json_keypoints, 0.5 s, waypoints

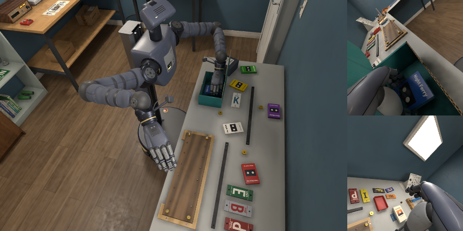R 386 -662 412, 26 -25 -93, 67 -65 36, 96, tips 15 -12 123, 21 106 124, 4 106 125, -13 107 122, -28 104 102. L 396 57 44, 0 0 -100, -8 100 0, 65, tips 15 -7 125, 21 -87 125, 4 -87 125, -12 -87 122, -28 -84 109. Base. Camera 588 -971 1135, -27 54 -80, 93 36 -8
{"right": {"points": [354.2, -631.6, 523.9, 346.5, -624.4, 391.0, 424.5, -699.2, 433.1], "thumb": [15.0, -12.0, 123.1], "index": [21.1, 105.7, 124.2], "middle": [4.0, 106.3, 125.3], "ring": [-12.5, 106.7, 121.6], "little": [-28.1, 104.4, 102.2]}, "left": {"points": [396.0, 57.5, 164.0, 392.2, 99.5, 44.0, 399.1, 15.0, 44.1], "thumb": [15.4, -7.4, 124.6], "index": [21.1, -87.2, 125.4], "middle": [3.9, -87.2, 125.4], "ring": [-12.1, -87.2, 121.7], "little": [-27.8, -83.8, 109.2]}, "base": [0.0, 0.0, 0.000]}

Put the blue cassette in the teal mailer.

{"right": {"points": [353.7, -631.0, 523.7, 346.1, -623.8, 390.8, 424.1, -698.7, 432.9]}, "left": {"points": [396.2, 58.0, 142.0, 391.9, 103.1, 21.8, 399.3, 11.3, 22.3], "thumb": [15.5, -3.6, 124.5], "index": [21.0, -91.8, 125.4], "middle": [3.9, -91.7, 125.4], "ring": [-12.3, -91.5, 121.7], "little": [-27.9, -88.1, 109.2]}}
